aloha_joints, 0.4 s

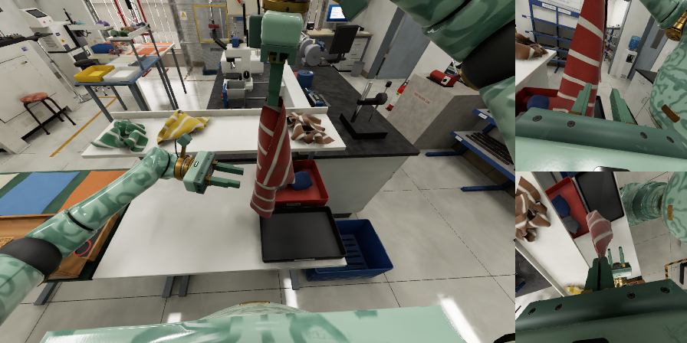R joints 112 18 -75 87 158 -137 -134, 427 -49 542, 4 5 -100, -98 18 -3, 2. L joints 42 38 -50 97 152 -71 -59, 406 35 341, -20 -98 -10, -98 20 0, 35. Torso joints 451. Base. Head -3 48. Camera 112 -4 687, 67 -3 -74, -5 -100 0
[0.740, 0.657, -0.867, 1.685, 2.648, -1.234, -1.027, 0.32, 1.954, 0.311, -1.310, 1.524, 2.765, -2.388, -2.330, 0.02, 0.451, 0.000, 0.000, 0.000, -0.051, 0.836]

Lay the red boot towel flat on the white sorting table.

[0.760, 0.652, -0.909, 1.708, 2.631, -1.181, -0.917, 0.32, 1.954, 0.312, -1.310, 1.524, 2.765, -2.388, -2.331, 0.00, 0.451, 0.000, 0.000, 0.000, -0.054, 0.838]
